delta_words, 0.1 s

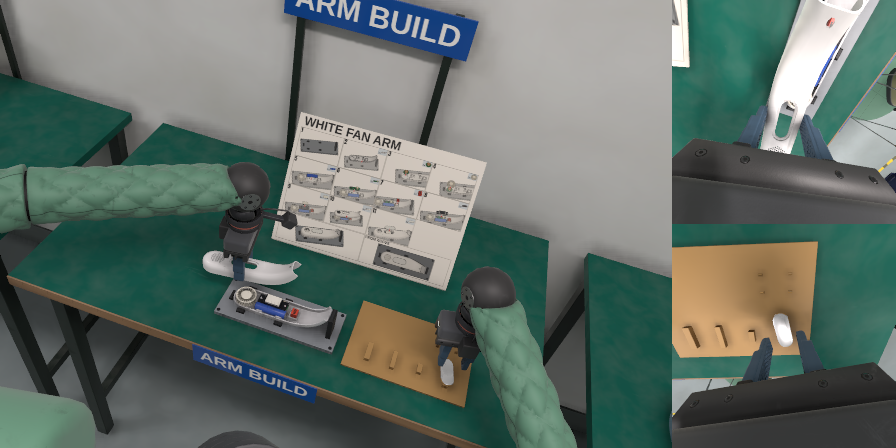R 345 906 591, 0 100 0, 99 0 -11, 35. L -76 872 759, 0 100 0, -18 0 -98, 46. Base. Camera 964, 9 69 72, 99 -13 0

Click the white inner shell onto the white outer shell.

R right 0 L right 40 down 3 near 26 cw 5 close 5 B500500500
